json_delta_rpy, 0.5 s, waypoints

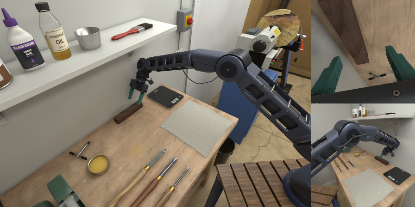R 701 700 984, -37 37 -85, -71 -71 0, 72. Camera -144 589 1682, 75 -2 -66, -6 -100 -4

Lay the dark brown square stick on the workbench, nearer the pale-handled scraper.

{"arm": {"position": {"x": -17.6, "y": 38.2, "z": -63.3}, "rotation": {"roll": 0.0, "pitch": -0.1, "yaw": 0.0}}}
